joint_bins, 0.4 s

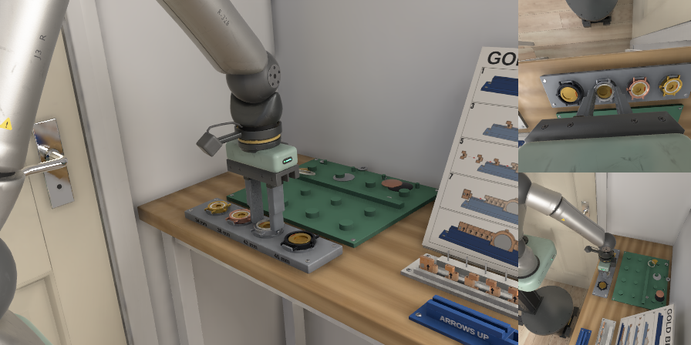R joints 7 22 16 116 -9 43 14, 481 49 29, 0 0 -100, 0 100 0, 34. Torso joints 486. Camera -36 -548 404, 61 71 -35, 73 -67 -9

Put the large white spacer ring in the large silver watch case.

128 127 128 126 128 130 128 113 128
